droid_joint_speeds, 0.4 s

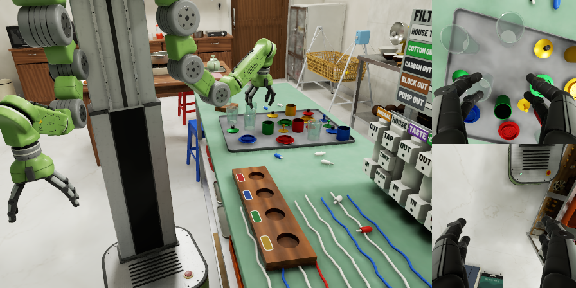R joints 18 -38 63 90 67 -156 -41, 358 -287 102, 0 0 -100, 0 100 0, 126, tips 18 -74 147, 18 74 147, -18 74 147, -18 -74 147. L joints 105 5 30 87 94 165 -100, -72 605 121, -18 1 -98, 8 100 0, 76, tips 18 46 147, 18 -46 146, -18 -46 146, -18 46 147. Torso joints 737. Base. Camera 1165 -122 579, -84 34 -42, 39 92 -4

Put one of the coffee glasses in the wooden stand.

[0.00, 0.00, 0.00, 0.00, 0.00, 0.00, 0.00, 0.00, 0.000, 0.000, 0.000, 0.000, 0.000, 0.000, 0.000, 0.000, 0.000, 0.000, 0.000, 0.000, 0.00, -0.65, 0.73, -0.09, 0.03, -0.01, 0.04, 0.40, 0.000, 0.000, 0.000, 0.000, 0.000, 0.000, 0.000, 0.000, 0.000, 0.000, 0.000, 0.000, 0.000, 0.000, 0.000, 0.000]
